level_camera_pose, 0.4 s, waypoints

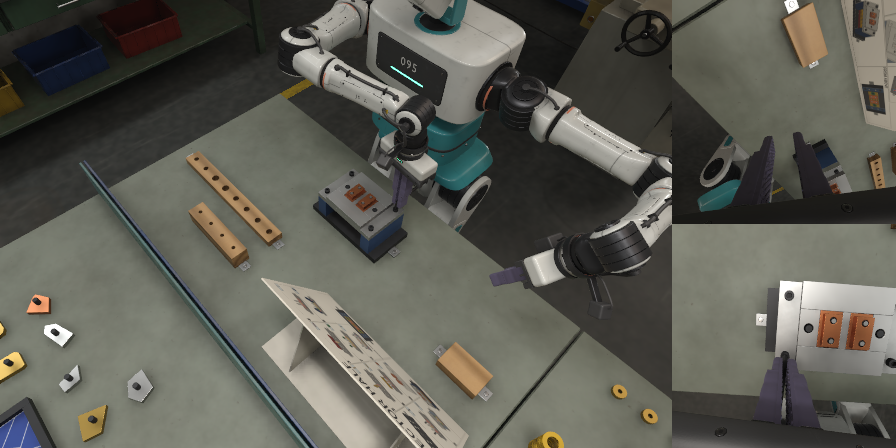R 157 857 675, 0 100 -1, -61 1 79, 6. L 328 776 425, -28 91 31, -90 -14 -40, 26. Base. Camera 983, 1 82 58, 100 -1 0
R539714419500600499439501579006 L582694356472591531410486460026 B500500500

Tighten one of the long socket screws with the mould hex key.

R540714419500600499458501591000
